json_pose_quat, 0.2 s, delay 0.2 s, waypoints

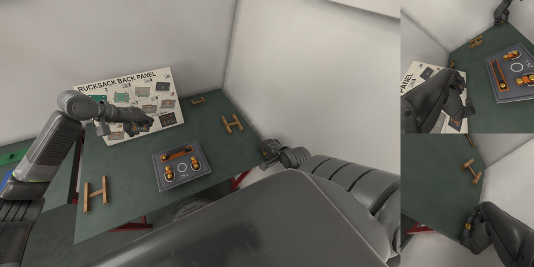R 209 -450 848, -2 -26 -97, 100 -9 0, 5, tips 18 32 106, 18 61 108, 6 43 68, -10 41 61, -21 41 55. L 442 62 1023, 0 0 -100, -29 96 0, 15, tips 17 -26 106, 17 -68 108, 7 -43 74, -10 -40 66, -21 -39 60. Base. Head -23 55. Camera 56 -29 1465, 53 -22 -82, -39 -92 0
{"right": {"position": [0.209, -0.450, 0.848], "rotation": [0.090, 0.731, 0.670, -0.097], "gripper": 0.005, "thumb": [0.018, 0.032, 0.106], "index": [0.018, 0.061, 0.108], "middle": [0.006, 0.043, 0.068], "ring": [-0.010, 0.041, 0.061], "little": [-0.021, 0.041, 0.055]}, "left": {"position": [0.442, 0.062, 1.023], "rotation": [0.002, 0.147, -0.989, 0.002], "gripper": 0.015, "thumb": [0.017, -0.026, 0.106], "index": [0.017, -0.068, 0.108], "middle": [0.007, -0.043, 0.074], "ring": [-0.010, -0.040, 0.066], "little": [-0.021, -0.039, 0.060]}, "base": [0.000, 0.000, 0.000], "head": [-0.399, 0.959]}

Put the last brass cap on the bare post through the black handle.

{"right": {"position": [0.215, -0.446, 0.858], "rotation": [0.088, 0.731, 0.670, -0.094], "gripper": 0.003, "thumb": [0.017, 0.033, 0.105], "index": [0.018, 0.058, 0.106], "middle": [0.006, 0.043, 0.069]}, "left": {"thumb": [0.017, -0.025, 0.106], "index": [0.017, -0.068, 0.107], "middle": [0.007, -0.044, 0.074]}, "head": [-0.386, 0.959]}
